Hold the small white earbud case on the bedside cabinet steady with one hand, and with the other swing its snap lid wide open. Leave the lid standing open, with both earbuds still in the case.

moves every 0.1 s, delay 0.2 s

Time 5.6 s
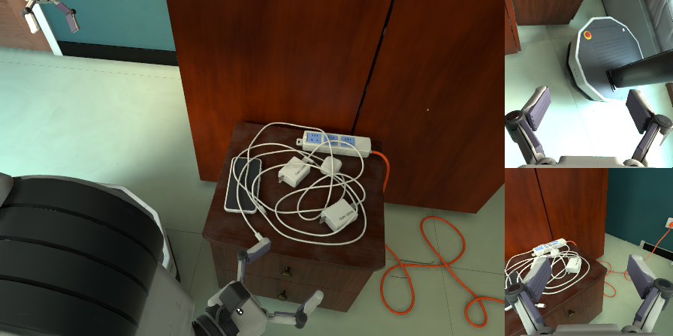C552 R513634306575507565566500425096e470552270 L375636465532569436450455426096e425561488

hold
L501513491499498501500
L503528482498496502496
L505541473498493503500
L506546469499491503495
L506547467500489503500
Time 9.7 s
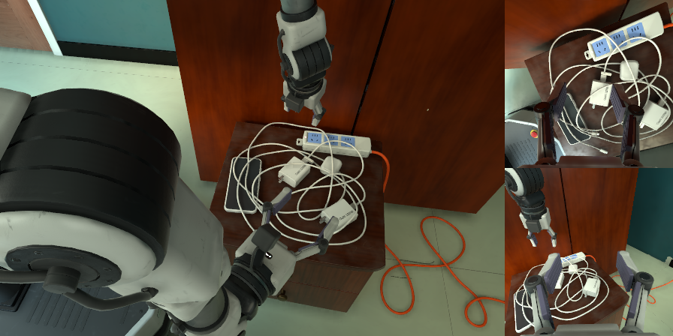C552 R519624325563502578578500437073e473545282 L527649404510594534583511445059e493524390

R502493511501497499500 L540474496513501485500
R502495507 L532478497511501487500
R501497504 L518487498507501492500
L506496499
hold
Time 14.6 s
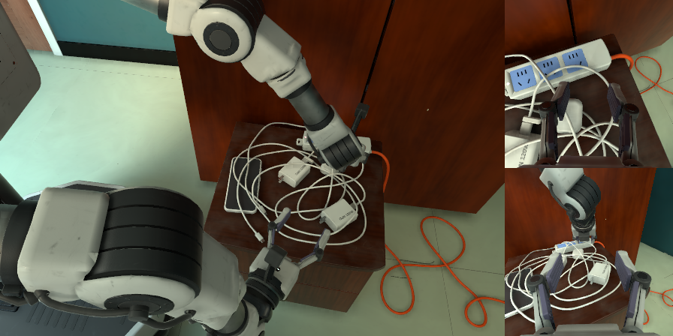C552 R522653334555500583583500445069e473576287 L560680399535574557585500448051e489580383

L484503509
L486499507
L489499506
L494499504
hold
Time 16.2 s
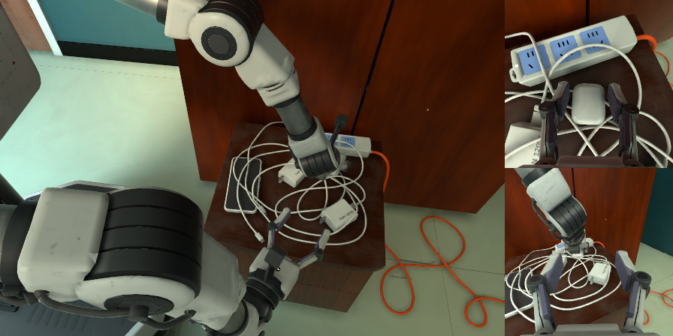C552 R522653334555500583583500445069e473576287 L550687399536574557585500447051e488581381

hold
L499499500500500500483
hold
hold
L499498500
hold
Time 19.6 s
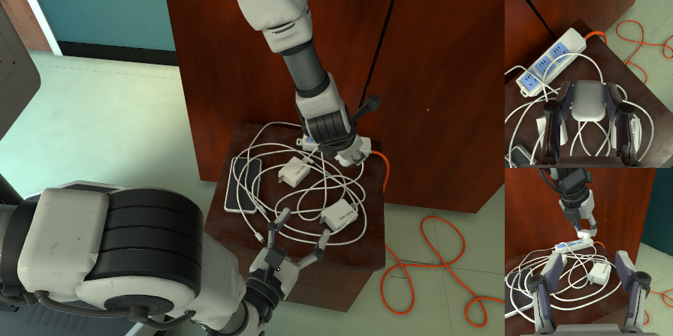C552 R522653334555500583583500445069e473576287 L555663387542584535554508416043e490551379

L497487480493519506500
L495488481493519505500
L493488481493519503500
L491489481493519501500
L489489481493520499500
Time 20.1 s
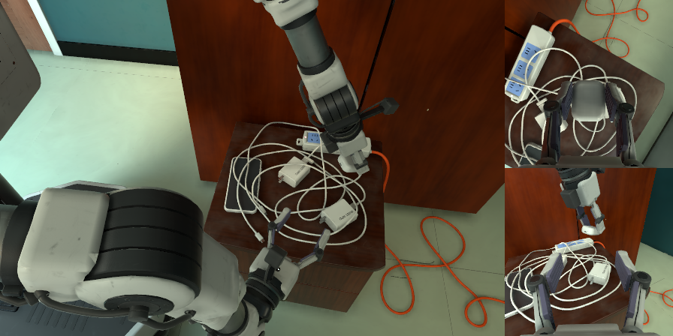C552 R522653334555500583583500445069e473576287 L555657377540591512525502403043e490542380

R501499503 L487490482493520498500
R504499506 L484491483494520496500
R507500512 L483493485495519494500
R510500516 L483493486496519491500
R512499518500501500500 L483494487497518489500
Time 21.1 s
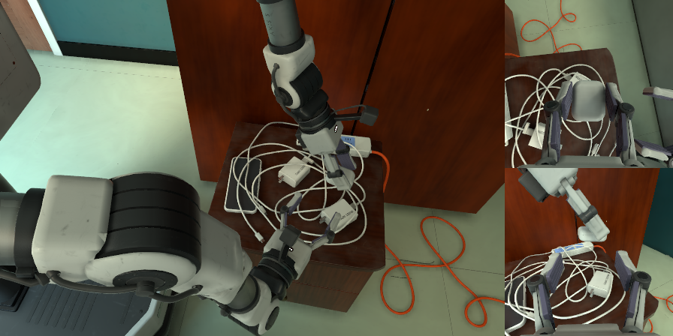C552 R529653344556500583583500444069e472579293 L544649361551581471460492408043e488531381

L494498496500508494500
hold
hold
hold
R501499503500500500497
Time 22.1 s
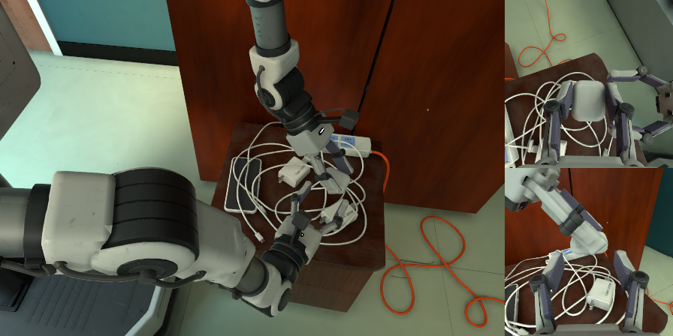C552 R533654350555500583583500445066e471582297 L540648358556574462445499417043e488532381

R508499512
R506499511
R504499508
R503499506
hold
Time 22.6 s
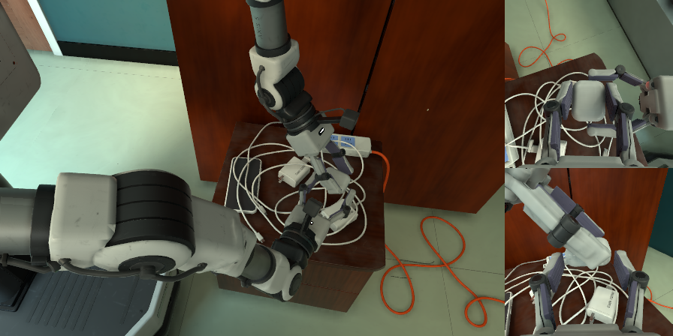C552 R538655357555500584584501445066e469587300 L540648358556574462445499417043e488532381

hold
hold
R499499499500500500477
hold
hold
hold
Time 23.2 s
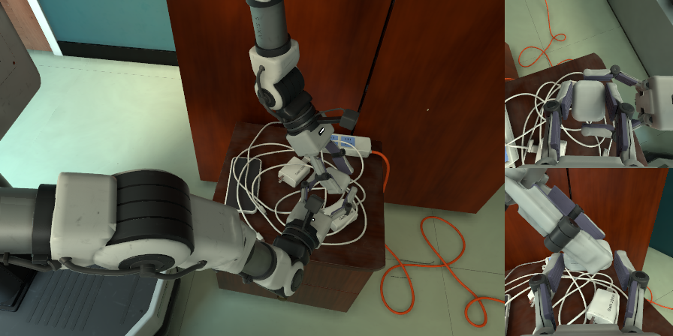C552 R539655358555500584584501445066e468588300 L540648358556574462445499417043e488532381

R499498500
hold
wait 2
L499500499500500499510
hold
hold
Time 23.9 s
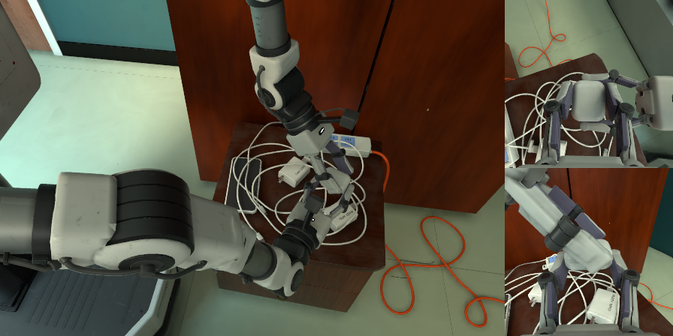C552 R539655358555500584584501445053e468588300 L540648358556574462445499417043e488532381

hold
L497498502
L492498505501500501500
L488499507
L488499507
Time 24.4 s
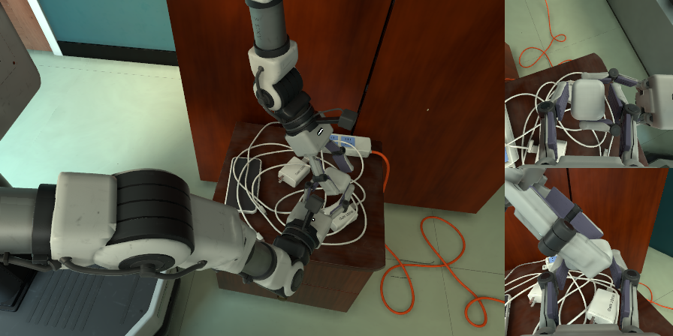C552 R539655358555500584584501445053e468588300 L540648358556573462444500417054e488532381

L491499505
hold
hold
hold
L499499500500500500488
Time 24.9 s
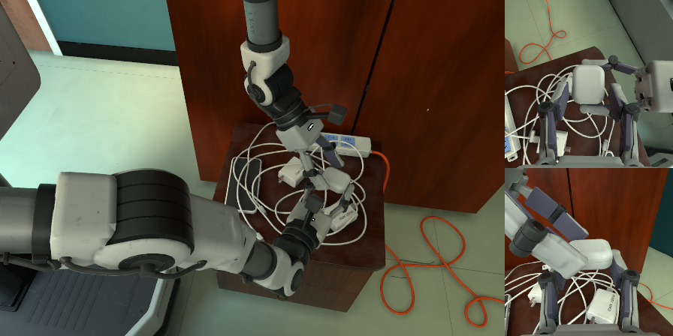C552 R539655358555500584584501445053e468588300 L536648361556574463445500417053e488530383

hold
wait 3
L500497499
L500495499
L500492499
L500489499
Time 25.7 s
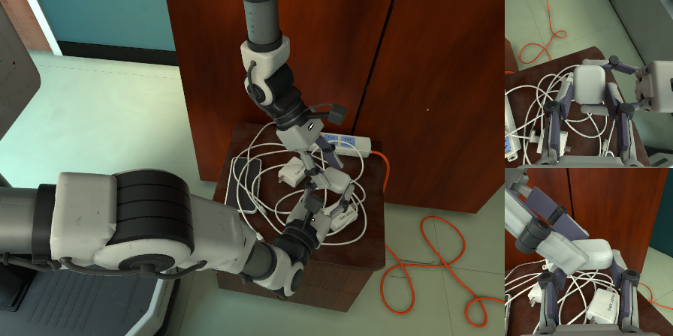C552 R539655358555500584584501445053e468588300 L536648361556574463445500417044e488530383

R498501500499500500500 L502486498
R498502500 L504484496499500499500
L506484495
L508486494499500499490
L509488493
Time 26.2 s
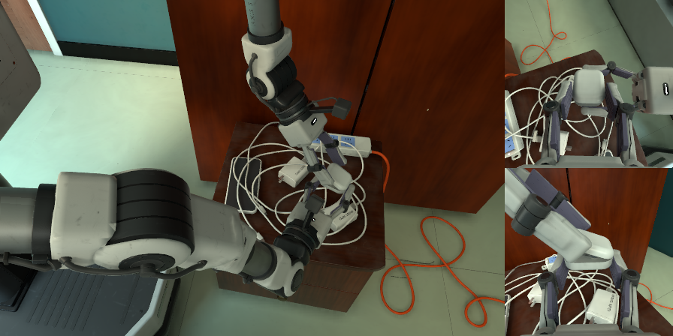C552 R539655358555500583583501445053e468588300 L537643360556574463445500417044e487526382

L511490492500500498500
L513491490
L513494490499501498500
L512496491
L510498493
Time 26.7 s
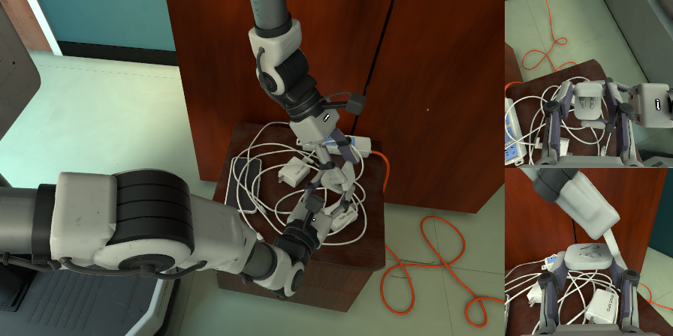C552 R539655358555500583583501445053e468588300 L542638357556574463445500417044e485524380

L508499494499500498500
L507499494
L505499495
L504499497
hold
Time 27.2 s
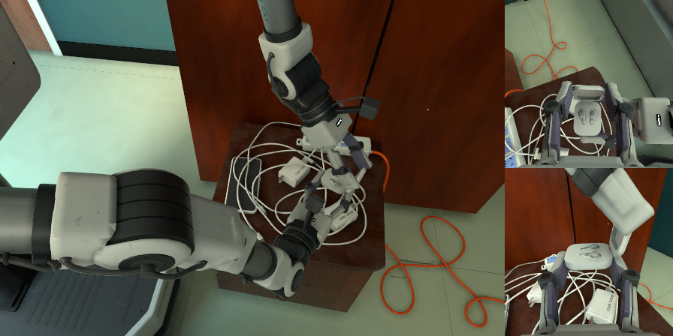C552 R539654358555500583583501445053e468588300 L546638354557573462444500417043e485525379

hold
hold
R499499500500500500500
hold
hold
R498499500
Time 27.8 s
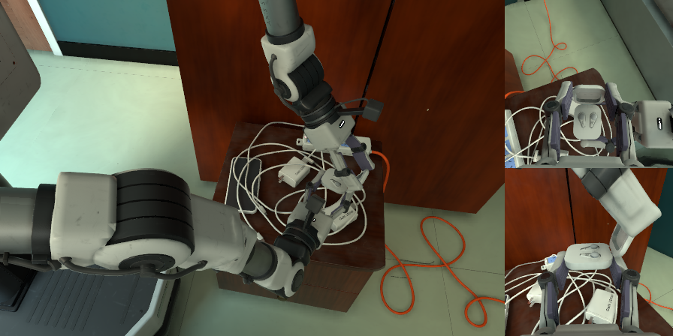C552 R539654358555500583583501445053e468588300 L547638353557573462444500417043e485526379

R499499500
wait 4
R498499500500500500519 L498500500500500500500
R498499499 L498500501
R494499495 L500496504
R489499489500499500500 L503492507500499501500
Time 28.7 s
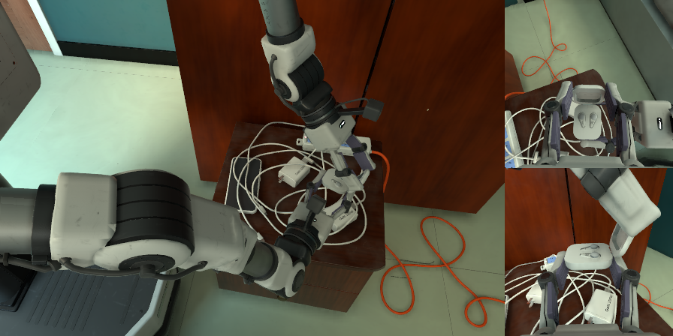C552 R540654358555500583583501445053e468588300 L548638353557572461444500417043e485526379

R484499481 L505494509499494504500
R481499474 L505500509499489507500
R479499469 L507505510499485509500
R478498467 L509507513500483510500
R480498470 L511508516500482510500
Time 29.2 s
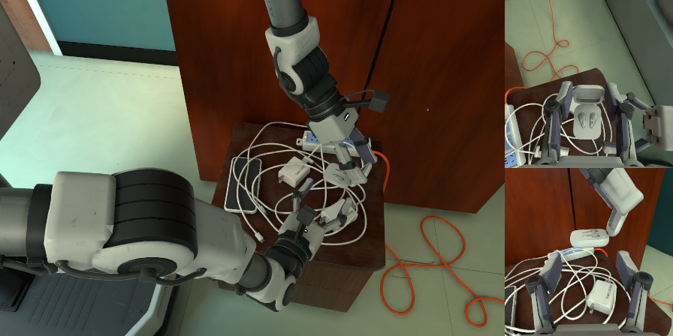C552 R534655351555501583583501445072e470583297 L549637356556575464450496413043e486525381

R483499475 L511509518500482510500
R488499483 L512510519501482509500
R492498488 L513511520502481508500
R496498494 L512512521502480507500
L511512522503480506500
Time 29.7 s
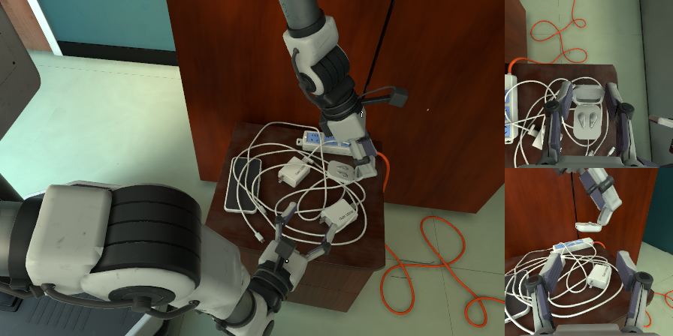C552 R525655338555501583583501445072e473579289 L555642364550584480479489403043e487528383

L511513524503480505500
L511513524504480503500
L509515525505479501500
L508515525505479500500
L507515525505479499500
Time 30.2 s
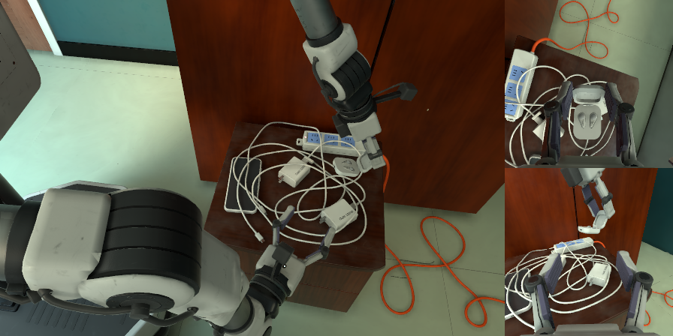C552 R525654336555501584584501445072e473578288 L561649375545589499514492401043e490537385

L505515526505480499500
L503515525506480498500
L501515524506480498500
L500514523505480497500
L498514524505480497500
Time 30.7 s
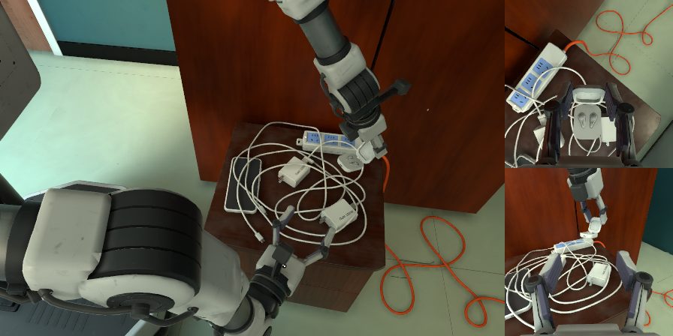C552 R525654336555501584584501445072e473578288 L565656387542589520544499410043e492548386

L497513522505480496500
L496512521505480496500
L495510519504480495500
L494508517503480495500
L494506514502482495500
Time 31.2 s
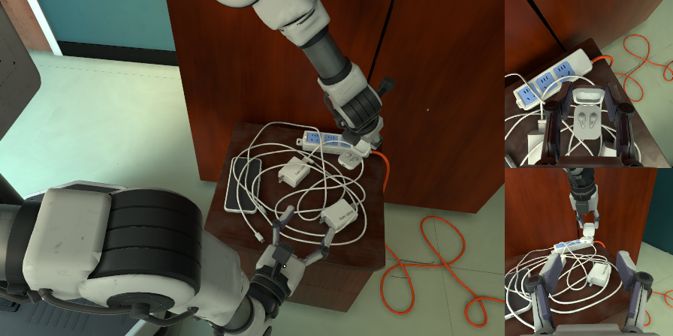C552 R525654336555501584584501445072e473578288 L565664399535584542574503433043e493561387

L494504511502484496500
L495502507501490498500
L497500502501496499500
hold
hold
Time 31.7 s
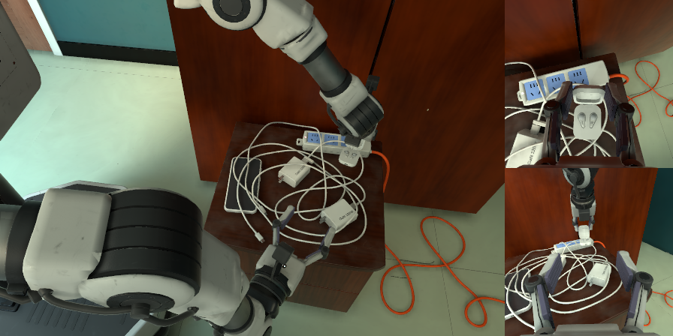C552 R525654336555501584584501445072e473578288 L563667406527580553590499456043e492569388

hold
L499504500
L499510500
L498517501
L499519500
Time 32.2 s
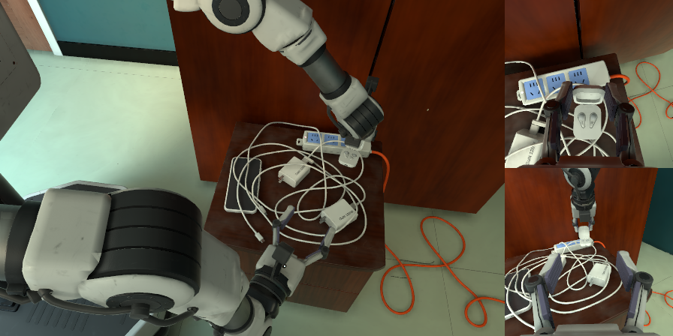C552 R525654336555501584584501445072e473578288 L563669406526580554590499457043e492570388

L499518500
L499514500
L498510500
L498506500
hold
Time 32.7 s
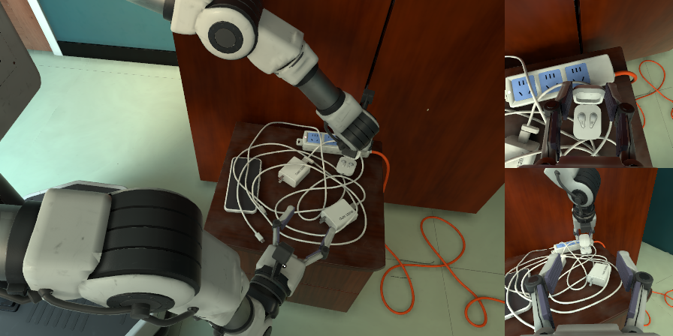C552 R525654336555501584584501445072e473578288 L563677406526580554590499457043e489582388

hold
hold
hold
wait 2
L498497500
hold
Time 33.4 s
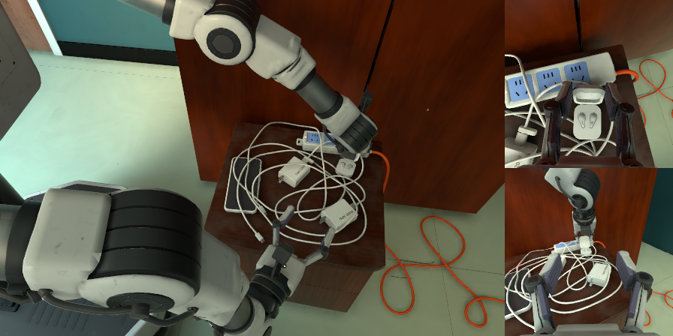C552 R525654336555501584584501445072e473578288 L563679406526580554590499457043e488585389

hold
hold
L498499500
L498500500500500500517
hold
hold
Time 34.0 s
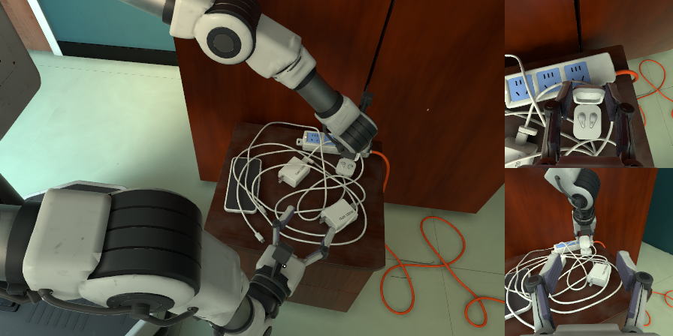C552 R525654336555501584584501445072e473578288 L563679406526580554590499457043e488585389

hold
L498497501
L498493500
L498488500
L498480499
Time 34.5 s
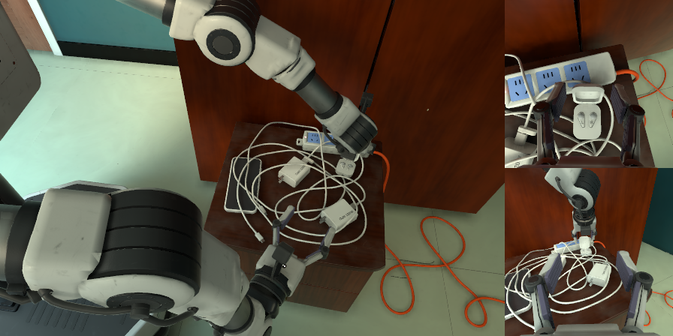C552 R525654336555501584584501445072e473578288 L563679406526580554590499457060e488586389

L497474498
L495466493
L493463489
L492465487
L492471488
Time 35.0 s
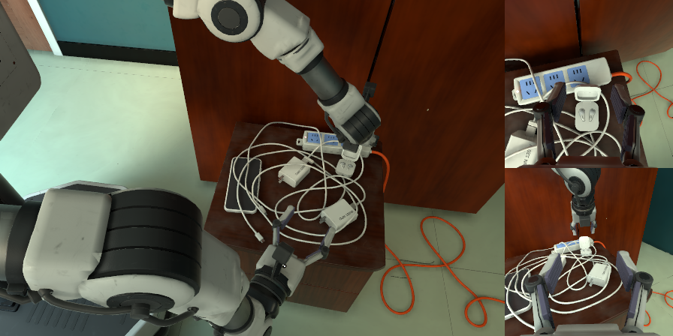C552 R525654336555500584584501445072e473578288 L562670405527580554590499457060e491572387

L494479490
L496485493
hold
L498496499
hold
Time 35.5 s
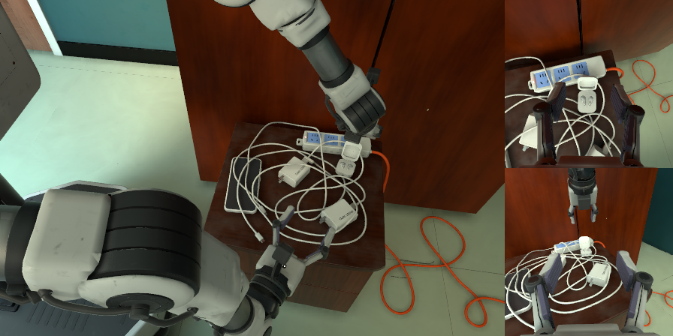C552 R525654336555500584584501445072e473578288 L560657400527580554590499457060e492556383

hold
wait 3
L499500499
hold
hold
hold
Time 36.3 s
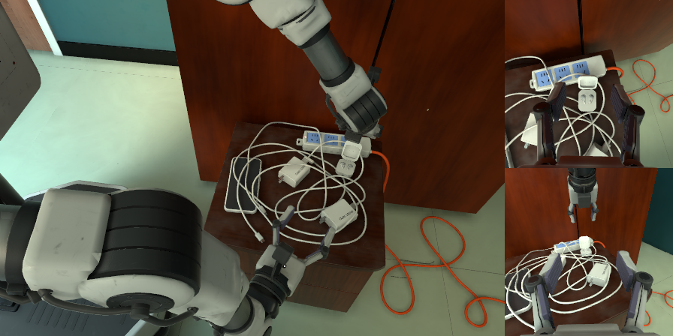C552 R525654336555501584584501445072e473578288 L560657399526580554590499457060e492556383

hold
hold
hold
hold
hold
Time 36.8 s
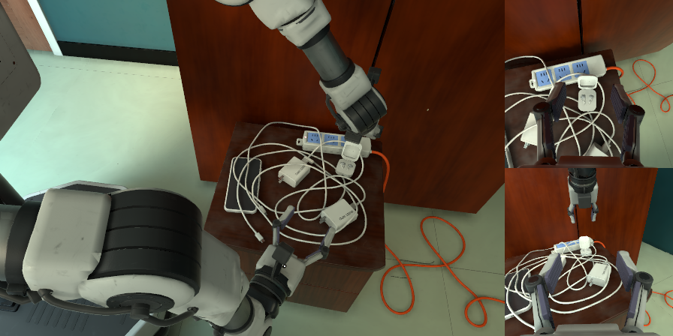C552 R525654336555501584584501445072e473578288 L560657399526580554590499457060e492556383

hold
hold
hold
hold
hold
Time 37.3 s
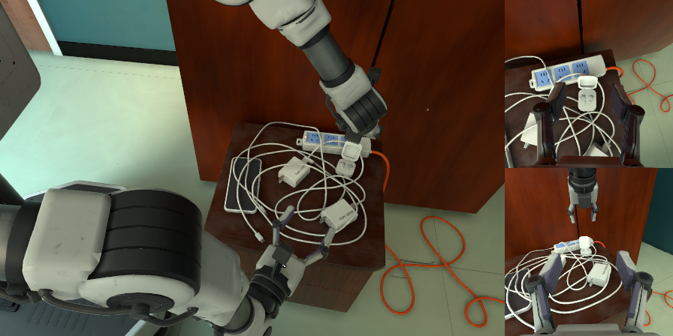C552 R525654336555501584584501445072e473578288 L560657399526580554590499457060e492556383

done
